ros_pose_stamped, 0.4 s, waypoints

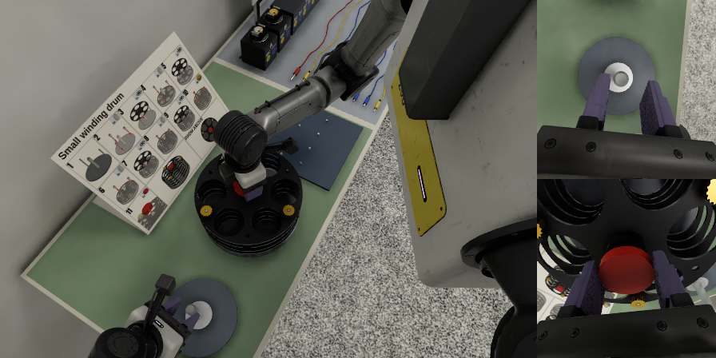R 302 -129 186, 0 0 -100, -51 86 0, 54. L 413 145 166, -33 -47 -82, -82 57 0, 36. Base. Camera 243 226 880, 1 -46 -89, -100 -1 -1
right_pose: {position: {x: 0.3019, y: -0.1289, z: 0.1863}, orientation: {x: -0.265, y: 0.964, z: -0.002, w: 0.001}}
right_gripper: {position: 0.0541}
left_pose: {position: {x: 0.4128, y: 0.1446, z: 0.1656}, orientation: {x: 0.441, y: -0.845, z: 0.141, w: 0.267}}
left_gripper: {position: 0.0356}
base: {forward: 0.0000, left: 0.0000, turn_left: 0.000}

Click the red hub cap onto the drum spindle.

right_pose: {position: {x: 0.2994, y: -0.1299, z: 0.1724}, orientation: {x: -0.265, y: 0.964, z: -0.001, w: 0.001}}
right_gripper: {position: 0.0448}
left_pose: {position: {x: 0.4131, y: 0.1449, z: 0.1657}, orientation: {x: 0.441, y: -0.845, z: 0.141, w: 0.267}}
base: {forward: 0.0001, left: 0.0001, turn_left: 0.000}
